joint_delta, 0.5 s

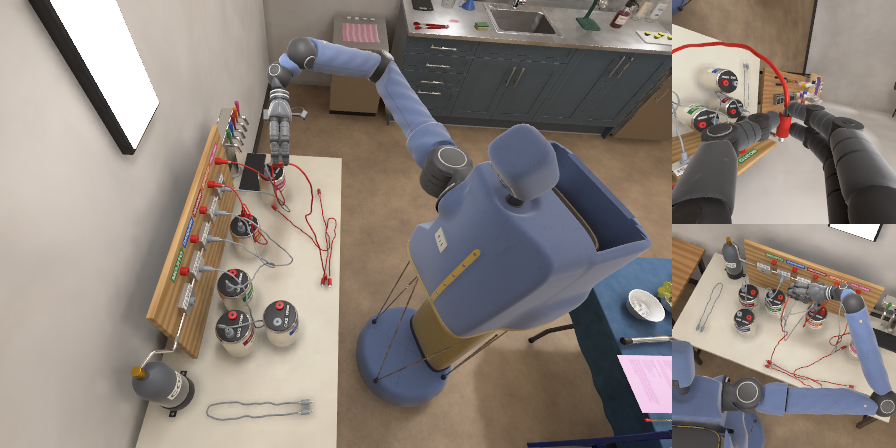R joints 91 93 -63 120 -57 52 71, 553 -401 711, 19 84 -50, 10 49 86, 9, tips 0 -16 176, 15 14 178, -15 17 178. Torso joints 815. Base. Camera 657 349 1460, -21 -53 -82, -95 29 6

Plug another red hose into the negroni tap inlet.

R535520459487496482511491t500525488i500481491m500479491 B500500500
